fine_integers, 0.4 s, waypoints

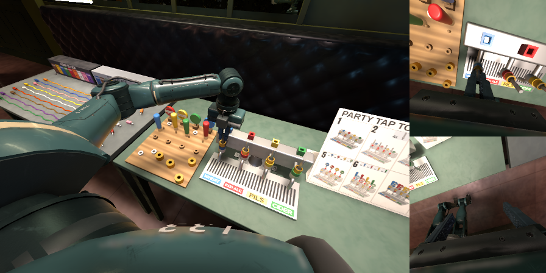R 309 -368 384, 0 0 -100, 0 -100 0, 110. L 491 205 166, 0 0 -100, 11 -99 0, 9. Base. Head 32 45. Camera 98 42 587, 60 37 -71, 52 -85 0
30867,-36810,38390,31412,8,15,11000,49088,20450,16630,-31328,-1714,16,857,0,0,0,5512,7860

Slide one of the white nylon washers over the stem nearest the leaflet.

30901,-36801,38390,31413,8,7,11000,49083,20435,16444,-31334,-1718,36,2443,-4,2,0,5499,7860
